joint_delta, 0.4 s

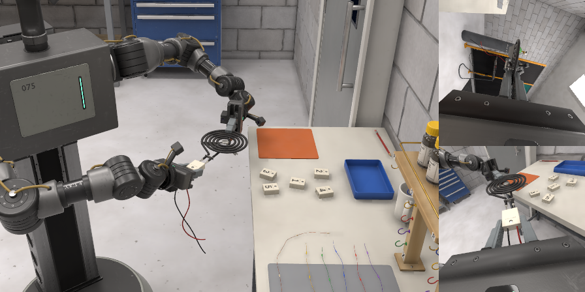R joints 70 -4 -80 82 -40 14 -119, 404 265 123, -34 86 -39, 93 36 -3, 35. L joints 112 128 -133 114 -15 55 -37, 299 468 127, 67 -74 2, 1 3 100, 5. Torso joints 708. Camera 1443 -380 952, -69 49 -52, 58 82 0

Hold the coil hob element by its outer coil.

R499479496484505494500482 L502501498502501499501495
